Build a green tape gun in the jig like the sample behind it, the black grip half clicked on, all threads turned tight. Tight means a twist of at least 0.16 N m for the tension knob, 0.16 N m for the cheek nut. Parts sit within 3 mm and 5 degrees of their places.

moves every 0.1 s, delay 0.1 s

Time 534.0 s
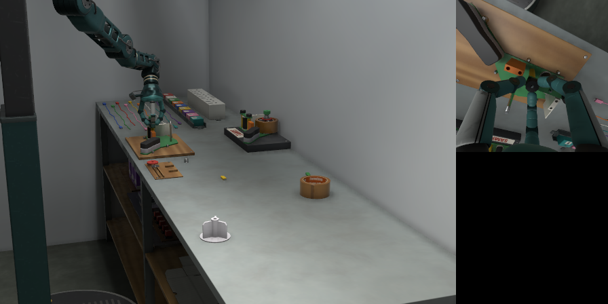C516 R422663917500600500481500598025t500478652i518510651m482510651e398581877

R501496498500480500500
R501495499500473500500
R501495498500469500500
R502494498500470500500
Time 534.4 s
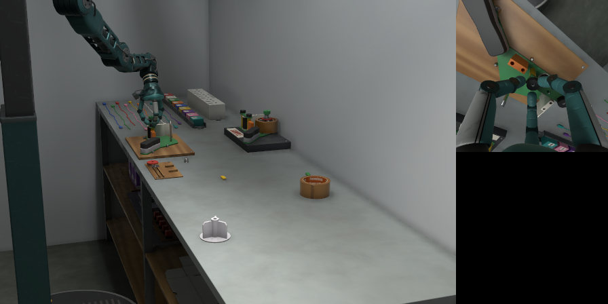C516 R423661917500600499452500588025t500478652i518510651m482510651e394591870

R505491496500479500500i501500501m499501501
R512488493500490500500i501501501
R526488483500499500500
R539488473500504500500
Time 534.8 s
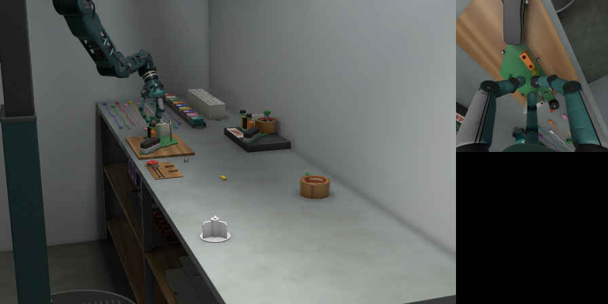C516 R426657915500600499431500573026t500478652i518511652m481511652e394596864

R547493464500507500500
R549497458500508500500i501501500
R547501454500508500500
R544502452500508499500
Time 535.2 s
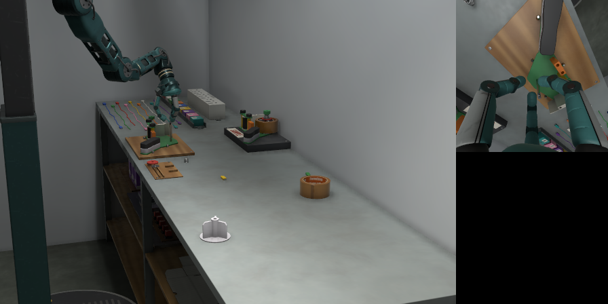C516 R446654899499600500439500579027t500478652i519511652m481511652e403600855

R541503449500509499500
R539503446500509500500
R536502444499508500500
R532502443499508499500
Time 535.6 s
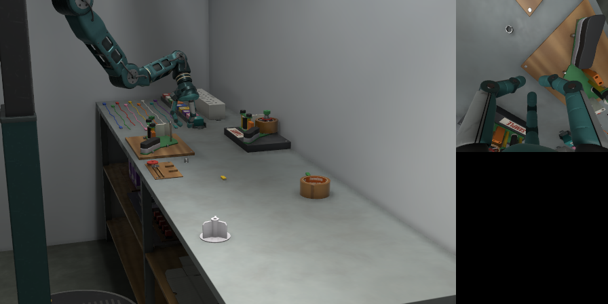C516 R463655878499600500449499586027t500478652i519511652m481511652e410604844

R527502441500508499500
R523503439500508500500
R520503438499509500500
R516502437499509500500
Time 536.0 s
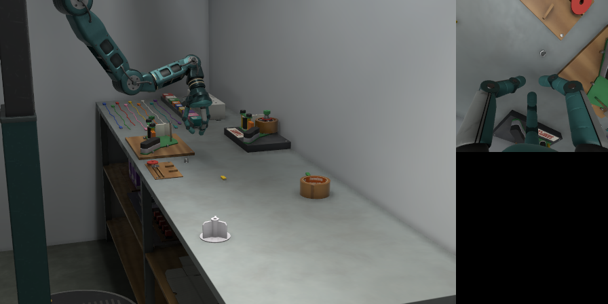C516 R475656853499600500459499591027t500478652i519511652m481511652e413607832

R512502436500509499500
R508503435500508499500
R504502434499508500500
R499502434499509500500
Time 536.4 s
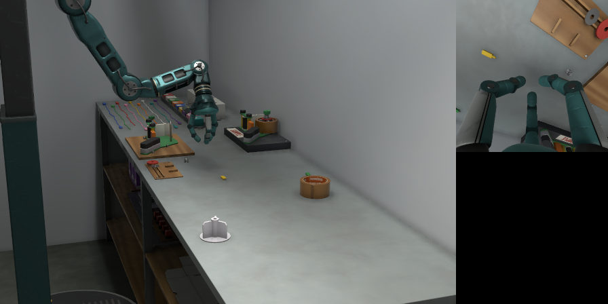C516 R480657825500600501471499596027t500478652i519511652m481511652e413610820

R495502435499509500500
R491503435499509500500
R487502436499509499500
R482503437499509500500
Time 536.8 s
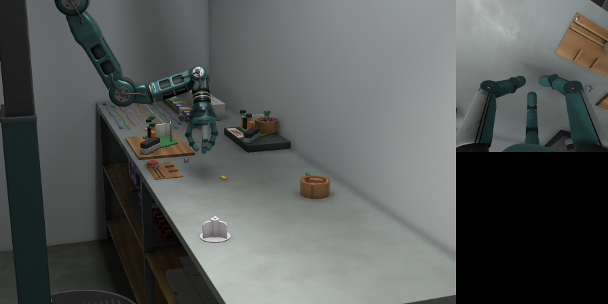C516 R477658798499600500484499599027t500478652i519511652m481511652e409612810

R477502439499509500500
R474503442500509500500
R475504451500508500500
R478505461499506500500
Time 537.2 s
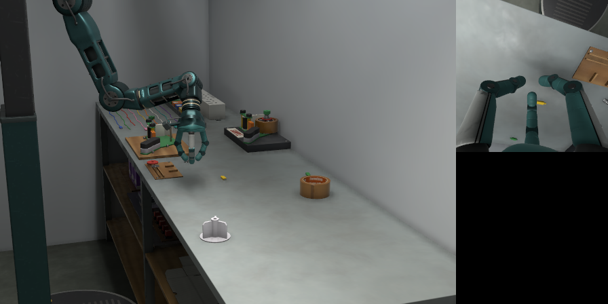C516 R468660773500600501497499600027t500478652i519511652m481511652e404614802

R486507476499504500500
R493509489
hold
R500502500
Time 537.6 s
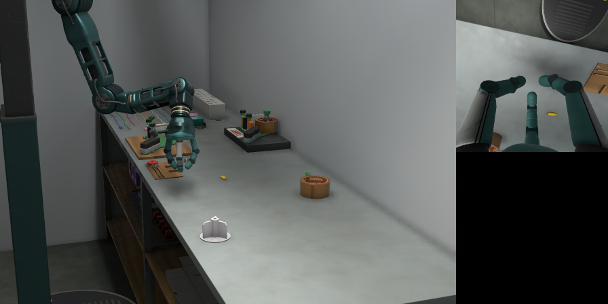C516 R463663764500600501502499600027t500478652i519511652m481511652e401615801

hold
hold
hold
B500500503
B499500510
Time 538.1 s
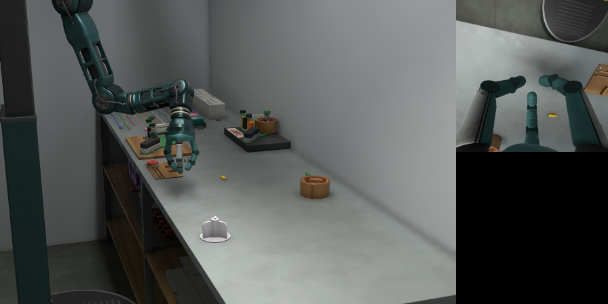C516 R463663764500600500502500600027t500478652i519511652m481511652e401615801

B499500518
B499500525
R500500501 B498500532
B497500539
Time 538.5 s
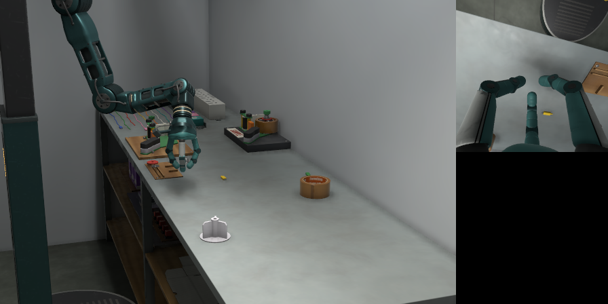C516 R465663771500600500495500600027t500478652i519511652m481511652e401615804

B497500545
B497500551
B497500556
R500500501 B496500562
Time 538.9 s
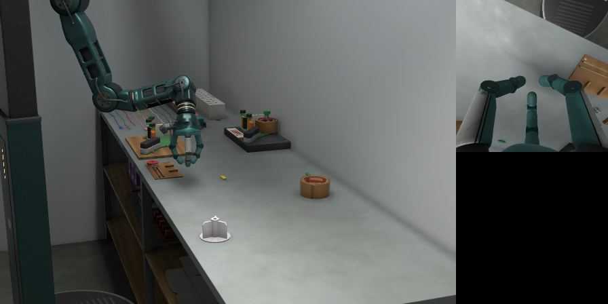C516 R467663787500600500481500598027t500478652i519511652m481511652e399615810

B496500567
B495500572
B495500575
B495500579
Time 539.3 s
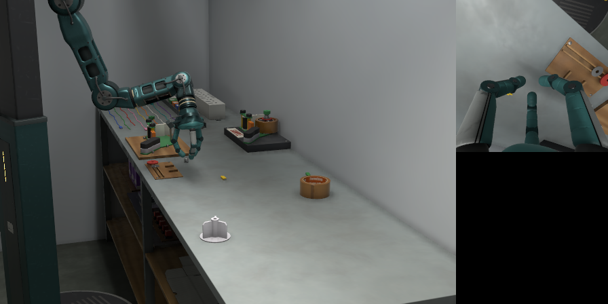C516 R466663809499600500461500592027t500478652i519511652m481511652e395615818

B495500582
B495500584
B495500586
B494499588
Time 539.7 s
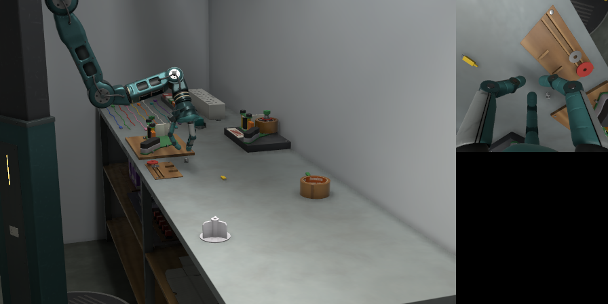C516 R459663835499600500440500580027t500478652i519511652m481511652e388615826

B494499589
B494500588
B495499587
B495499586
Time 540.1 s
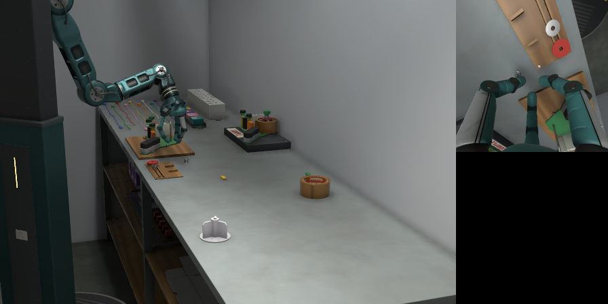C516 R446663860500600500422500562027t500478652i519511652m481511652e379615833

B495499585
B495499582
B495500579
B495500574
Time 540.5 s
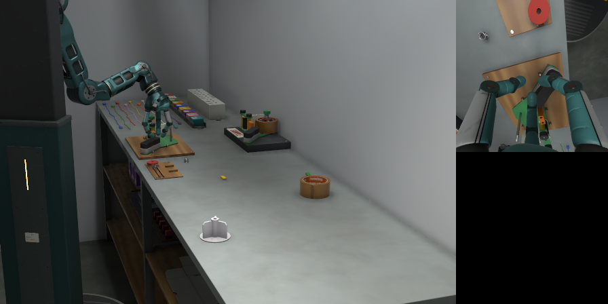C516 R427663879500600500409500541027t500478652i519511652m481511652e369615837

B495500570
B496500566
B496500562
B496500556
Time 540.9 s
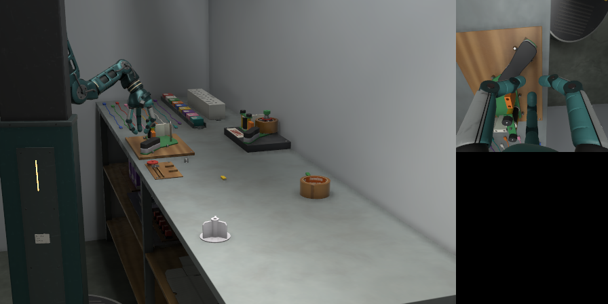C516 R410663891500600500403500523027t500478652i519511652m481511652e361615838

B497500550
B498500544
B498500537
R501500500 B498500530
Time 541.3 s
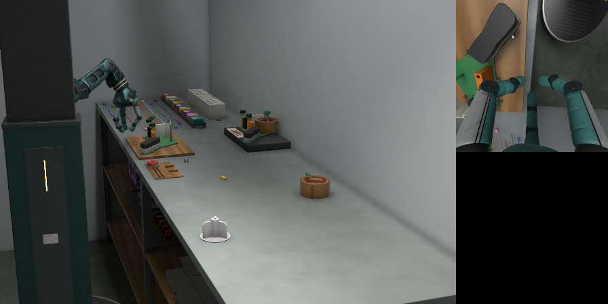C516 R396663897500600500400500510027t500478652i519511652m481511652e355615838

B498500523
B499500516
B499500509
hold
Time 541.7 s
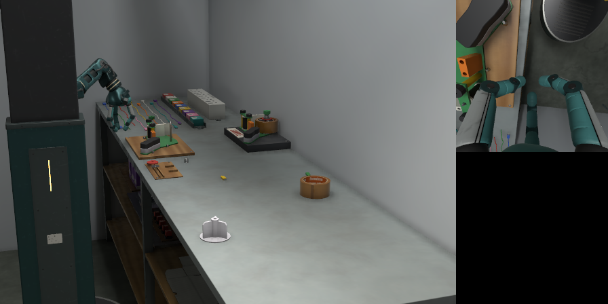C516 R391663898500600500400500505027t500478652i519511652m481511652e353615838

hold
R501500500
hold
hold
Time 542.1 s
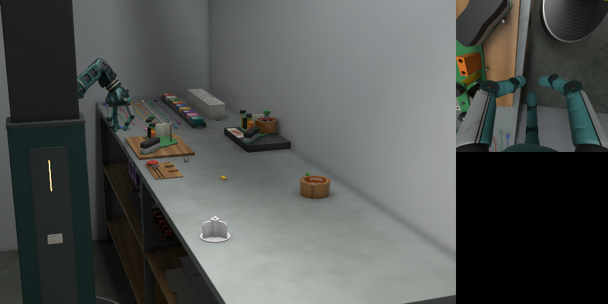C516 R392663898500600500400500504027t500478652i519511652m481511652e353615838

hold
B498500500
B493500501
B484500502
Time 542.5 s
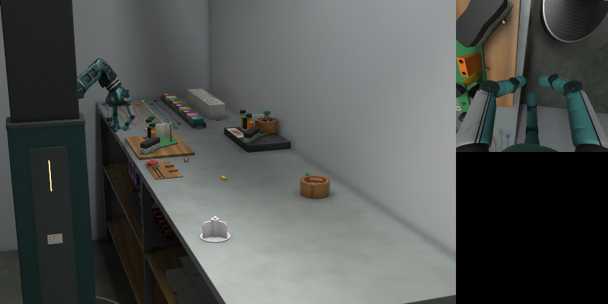C516 R392663898500600499400500504027t500478652i519511652m481511652e353615837

B474500502
B464500503
B456500504
B448500505
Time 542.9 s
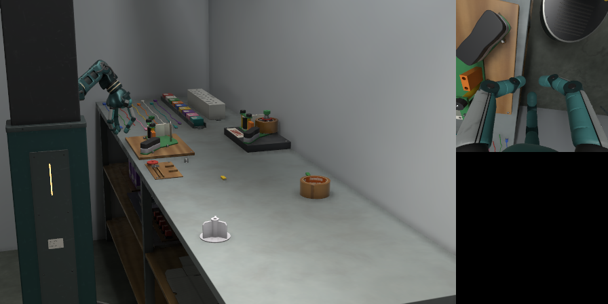C516 R395663885500600499400500504027t500478652i519511652m481511652e357615824

B442500505
B437500505
B434500505
B430499506
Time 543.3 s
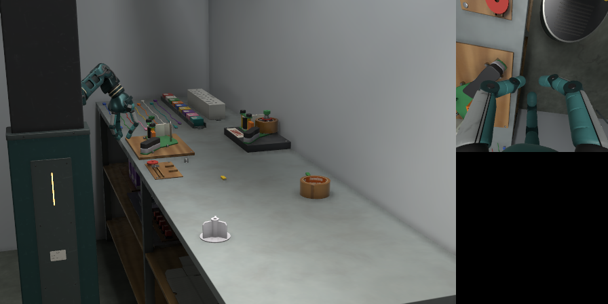C516 R401663861500600499400500503027t500478652i519511652m481511652e364615799

B428499506
B428500505
B429500503
B431500505
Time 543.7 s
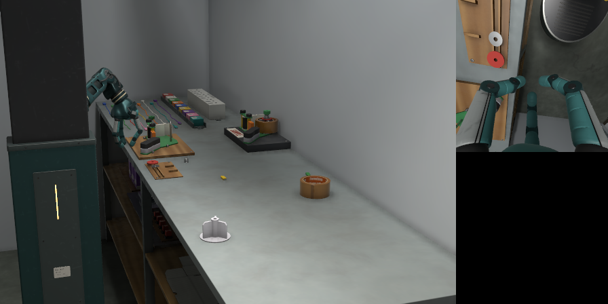C516 R409663832500600500400500501027t500478652i519511652m481511652e373615770

B434499506
B439500505
B446500503
B453500502
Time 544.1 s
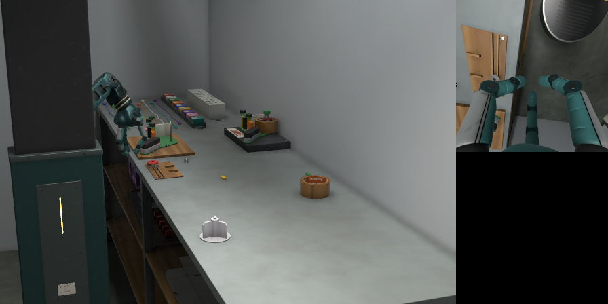C516 R416663808500600500400500500027t500478652i519511652m481511652e380615746

B460500504
B468500503
B477500502
B487500501
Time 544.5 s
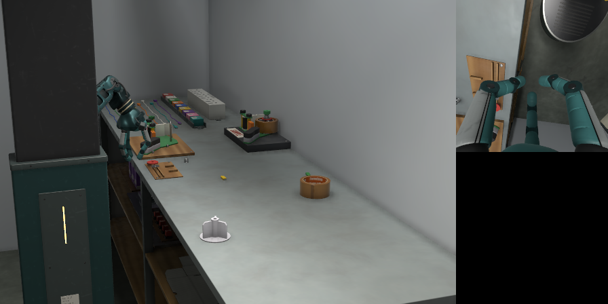C516 R420663795500600500400500499027t500478652i519511652m481511652e385615733

hold
hold
hold
hold
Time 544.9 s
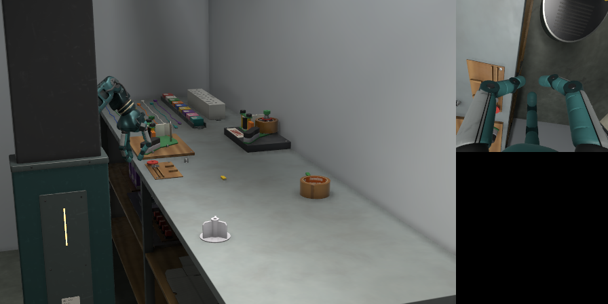C516 R420663795500600500400500499027t500478652i519511652m481511652e385615732

hold
hold
hold
hold
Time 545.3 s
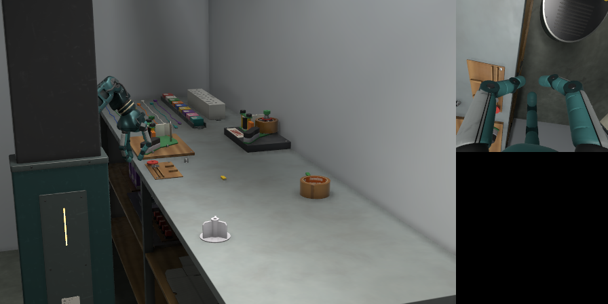C516 R420663794500600500400500499027t500478652i519511652m481511652e385615732

hold
hold
R505500491500503500500t500498500i501501500m498501500
R512500480500506500500t500497500i502501500m497502500
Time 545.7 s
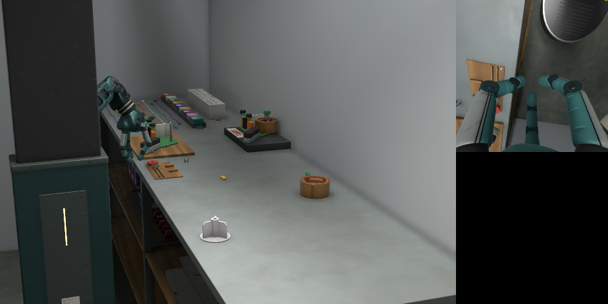C516 R421663793500600500400500500028t500478652i520511652m481511652e385615731

R520500466500511500500
R527501455500515500500
R532501447500518500500
R534501443500519500500
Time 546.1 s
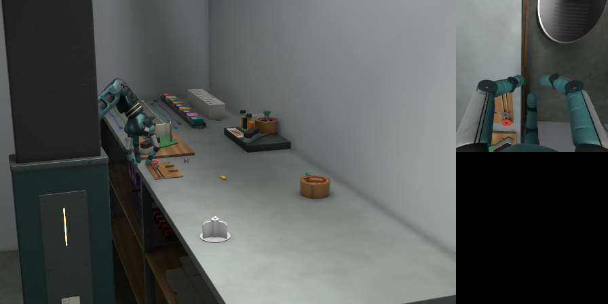C516 R432663776499600500402499520033t500475652i521512652m478512652e386617721

R535500442500519500500
R535501442499519499500
R535501443499519499500
R535501443499519499500
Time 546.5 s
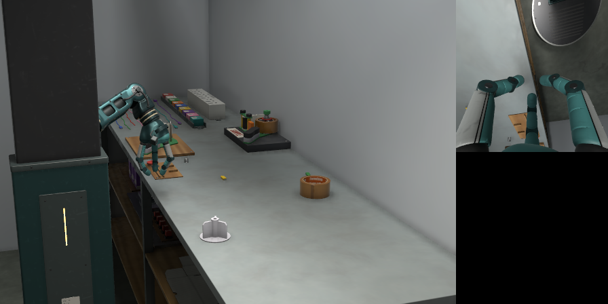C516 R446663752499600501411499546033t500475652i521512652m478513652e386619713

R535500443499519500500
R535501442499519500500
R536501442499519499500
R536500442499519499500
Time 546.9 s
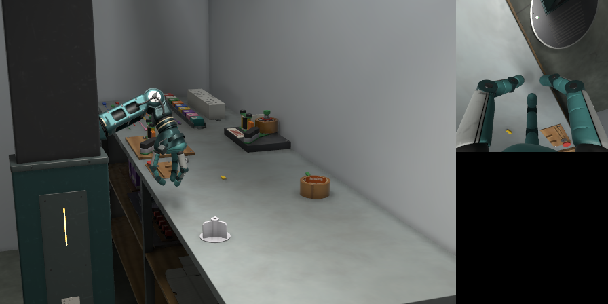C516 R461664728499600501427499569033t500475652i521512652m478513652e391618711

R536500442499519499500
R536500442499519499500
R537501443499519499500
R537500443499519499500
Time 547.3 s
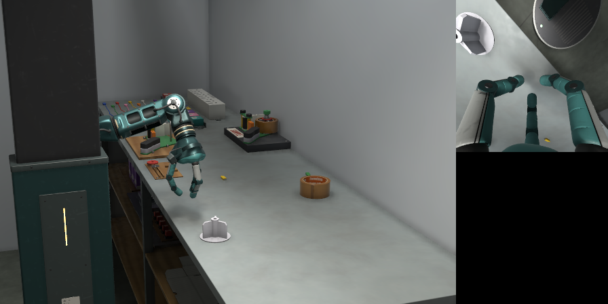C516 R476664704500600501449499586033t500475652i521512652m478513652e403616708

R536500443499519500500
R534500446499518500500
R527502457499514499500
R518504471499510499500
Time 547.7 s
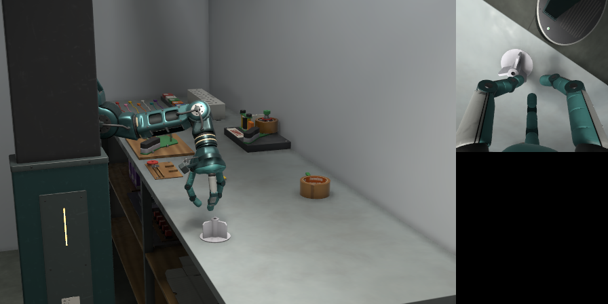C516 R490665682499600501472499596033t500475652i521512652m478513652e419609702

R510505484
R505505493499502499500
R501504498
R501502500500501500500
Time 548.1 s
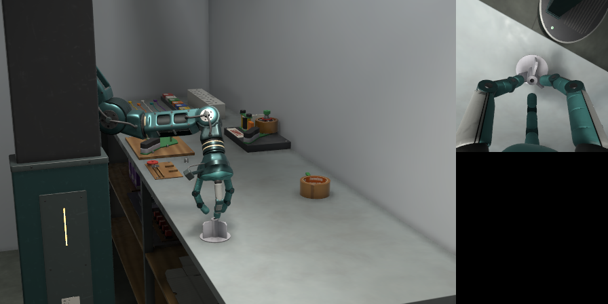C516 R492667678500600500477500597033t500475652i521512652m478513652e422607700

hold
R501501500
R500501500
hold
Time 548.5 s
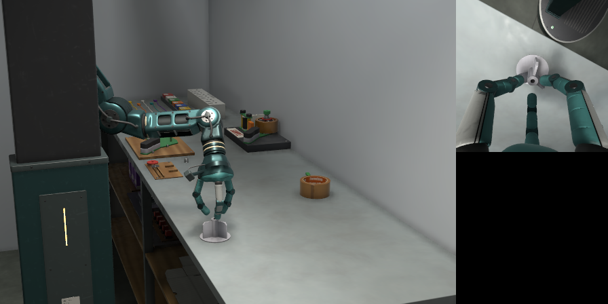C516 R493667678500600500477500597033t500475652i521512652m478513652e423606700

hold
hold
R499506500
R498511500
R498513500
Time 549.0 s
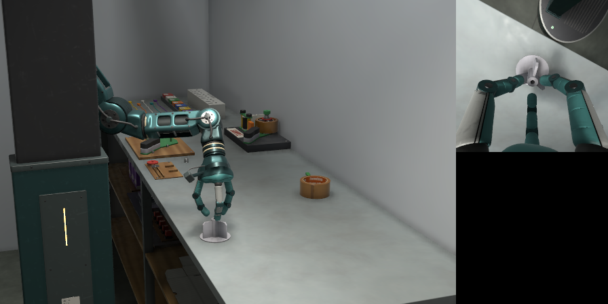C516 R492670678500600500478500597033t500475652i521512652m478513652e423606700

R499511500
R500509500
R500506500
hold
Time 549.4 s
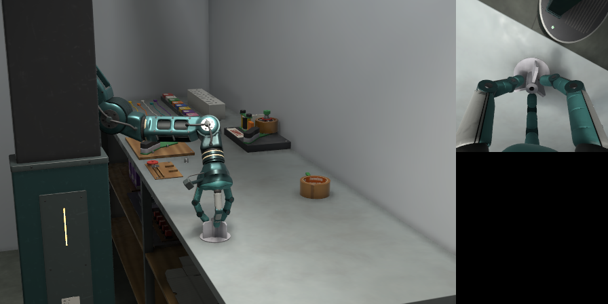C516 R492674678500600500477500597033t500475652i521512652m478513652e423606700

hold
hold
Rt500503500i498499500m502499500
Rt500505500i496498500m504498500
Rt500505500
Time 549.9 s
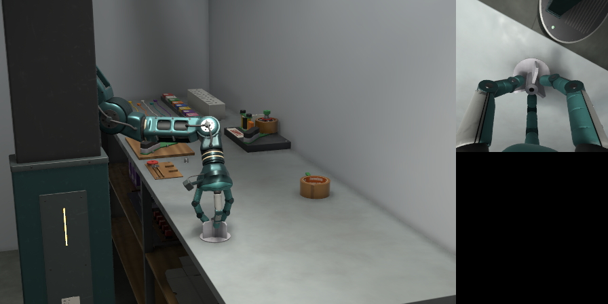C516 R492674678500600500477500597029t500478652i520511652m480512652e423606700

Rt500505500i496498500m504498500
Rt500505500i496498500m504498500
Rt500505500i496498500m504498500
Rt500505500i496498500m504498500
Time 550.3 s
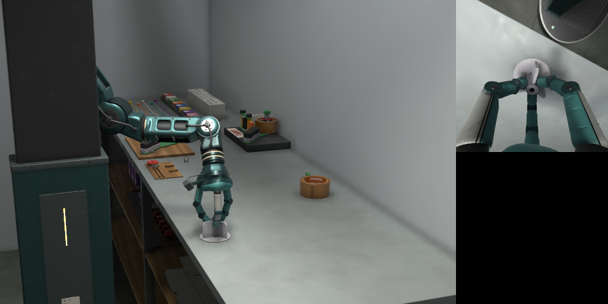C516 R492674678500600500477500597019t500484653i516509653m484509653e423606700

Rt500501499i499499499m502499499
Rt500506497i493496496m508496496
Rt500511494i487492492m514492492
Rt500513493i484491490m517490490
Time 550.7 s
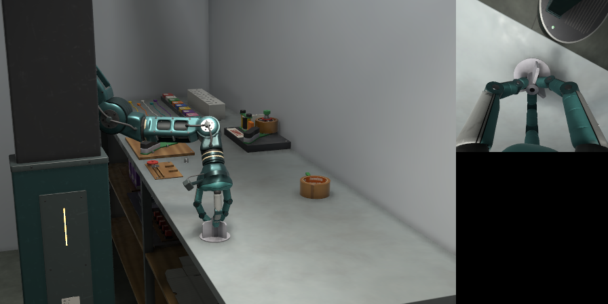C516 R492674678500600500477500597016t500485652i514508652m485509652e423606700

Ri485491492m516491491
hold
hold
R500495500
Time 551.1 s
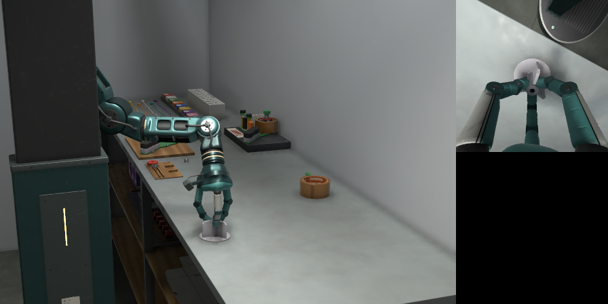C516 R492674678500600500477500597015t500486652i514508652m485509652e423606700

R500490501
R498489508500498500500
R496490518500496500500
R493488532500494500500
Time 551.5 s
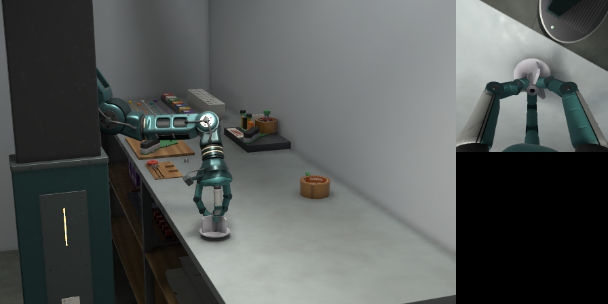C516 R491670681500600500475500597015t500486652i514508652m485509652e421608702

R490485543500491500500
R489482552500489500500
R488480556500488500500
R487480557500488501500
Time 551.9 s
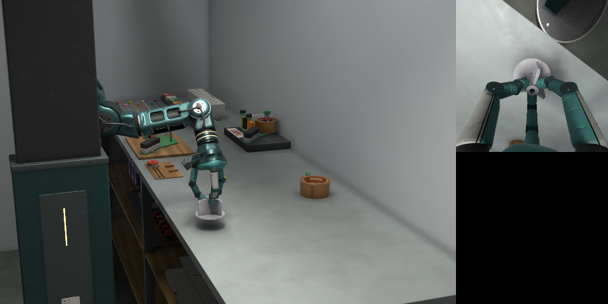C516 R487662701500600500461501592015t500486652i514508652m485509652e414611709

R487480557501488501500
R488480558501488500500
R488479558501488500500
R488479558500488501500
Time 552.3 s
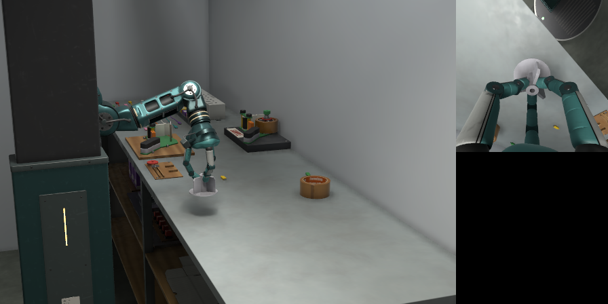C516 R481654725500600500445500584015t500486652i514508652m485509652e411612717

R488479558500488501500t500511495i485493492m517490490
R487479558501488500500
R488480556501488500500
R489485548501490501500
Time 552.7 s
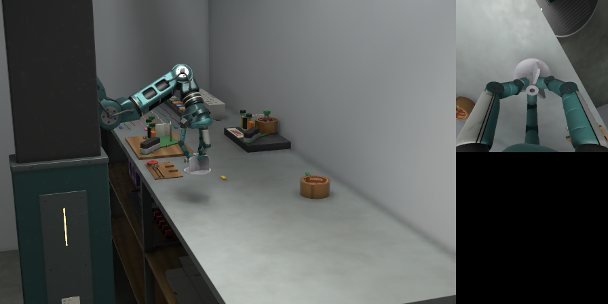C516 R476645749500600500432500573015t500485652i514508652m485509652e412609728

R492490539500492501500
R495498524500495500500
R498503512501497500500
R499504503
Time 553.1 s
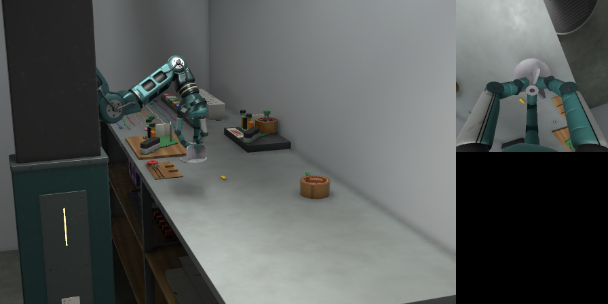C516 R473644761500600500426500567015t500485652i514508652m485509652e412607733

hold
hold
R500500500i485493492
Ri485493492
Ri485493492 B503500500
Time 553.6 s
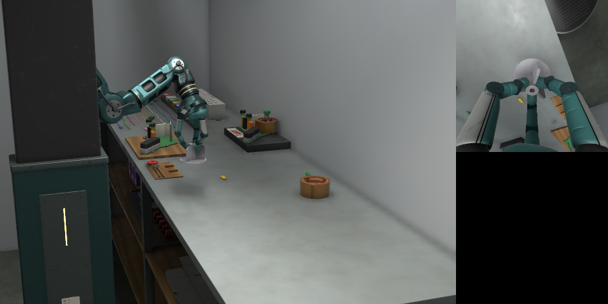C516 R473644761500600500426500567015t500485652i514508652m485509652e412607733

Ri485493492 B508500500
Ri485493492 B514500499
Ri485493492 B520500499
Ri485493492 B526500499
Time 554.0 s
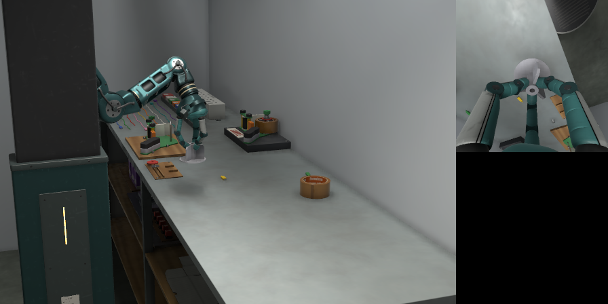C516 R472644764500600501426499567015t500485652i514508652m485509652e410607738

Ri485493492 B532500498
Ri485493492 B537500498
Ri485493492 B542500498
Ri485493492 B546500498
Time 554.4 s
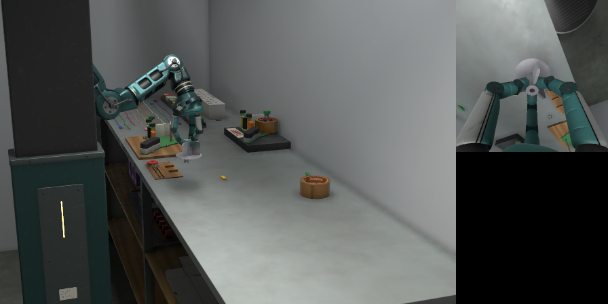C516 R467644777500600500426499567015t500485652i514508652m485509652e405607752

Ri485493492 B551500497
Ri485493492 B556500497
Ri485493492 B560500497
Ri485494492 B563500497
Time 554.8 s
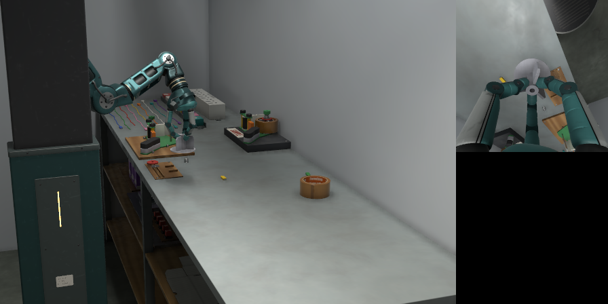C516 R461644798500600500426499568015t500485652i514508652m485509652e398607773

Ri485494492 B566500497
Ri485494492 B569500497
Ri485494492 B572500497
Ri485494492 B574499496
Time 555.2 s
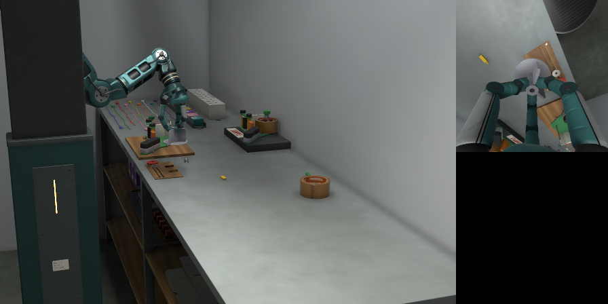C516 R452644824500600500427499568015t500485652i514508652m485509652e389607800

Ri485494492 B575499496
Ri485494492m517490490 B576500498
Ri485494492 B577500499
Ri485494492 B577500497
